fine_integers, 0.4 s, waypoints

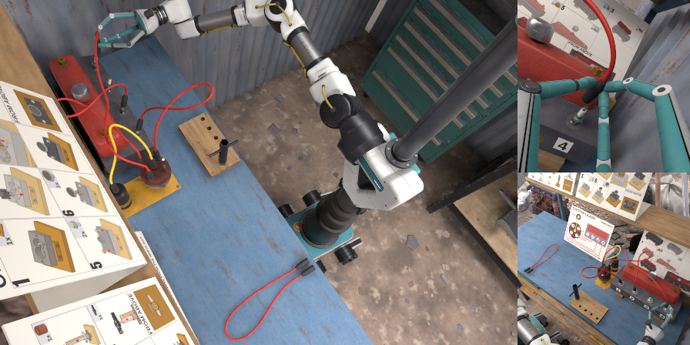R 602 -793 221, 99 11 -2, 11 -99 1, 9, tips 0 -19 198, 5 4 196, -6 4 197. Camera 664 140 1218, -29 -28 -91, -87 47 13
60185,-79348,22131,-21893,-1341,-21448,860,0,-1872,19815,474,352,19613,-646,376,19698

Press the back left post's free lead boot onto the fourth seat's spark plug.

60737,-79608,20850,-22526,-2566,-21783,3078,100,1729,18275,-1416,-2309,18115,263,-1999,18895
